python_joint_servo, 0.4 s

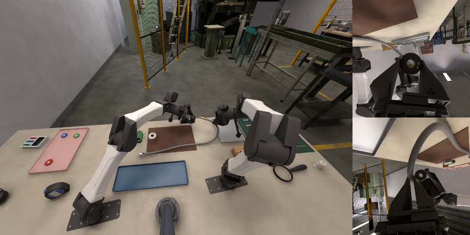R joints -29 -11 125 46 41 -65, 350 -345 933, 57 55 -61, -70 71 -2, 10. L joints 44 58 47 28 35 -59, 427 -225 911, -27 -88 -38, 84 -41 35, 50. Camera -81 -17 1468, 69 -15 -71, -21 -98 0
right.servo_j([-0.510, -0.197, 2.177, 0.804, 0.714, -1.132])
right.gripper.move(0.010)
left.servo_j([0.775, 1.004, 0.820, 0.482, 0.609, -1.029])
left.gripper.move(0.050)

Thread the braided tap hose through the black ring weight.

right.servo_j([-0.453, -0.210, 2.269, 0.675, 0.739, -1.061])
right.gripper.move(0.000)
left.servo_j([0.806, 1.023, 0.677, 0.666, 0.709, -1.133])
left.gripper.move(0.040)
